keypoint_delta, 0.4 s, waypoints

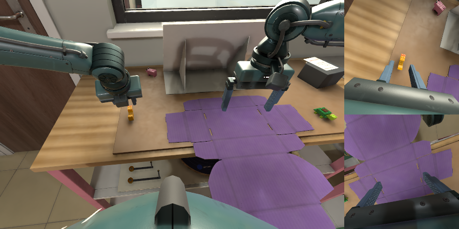R 204 286 312, 0 100 0, -100 0 1, 110. L -151 333 381, -11 89 45, 97 1 23, 41. Base. Head 0 46. Camera 431, 0 72 70, 100 0 0

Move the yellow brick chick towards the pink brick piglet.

L497554517504500500503500504 B500500500 E501499
